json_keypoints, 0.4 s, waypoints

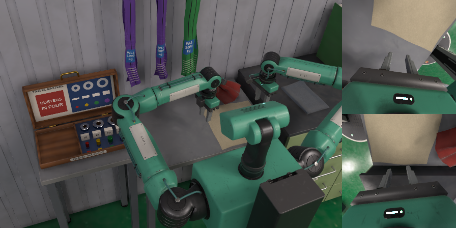R 474 -351 117, -1 0 -100, 99 12 -1, 42. L 507 -91 90, -1 1 -100, -99 -14 1, 38. Base. Camera -528 555 1282, 65 -30 -70, -40 -92 3
{"right": {"points": [475.4, -351.2, 237.4, 443.1, -355.0, 117.7, 504.8, -347.6, 117.0]}, "left": {"points": [507.8, -91.7, 210.1, 477.9, -95.1, 90.4, 535.3, -86.9, 89.9]}, "base": [0.0, 0.0, 0.000]}

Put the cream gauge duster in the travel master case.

{"right": {"points": [476.8, -350.6, 184.0, 445.1, -348.1, 64.2, 507.0, -352.7, 63.8]}, "left": {"points": [495.4, -152.0, 183.8, 466.1, -149.1, 64.0, 524.0, -153.5, 63.7]}, "base": [0.0, 0.2, 0.000]}
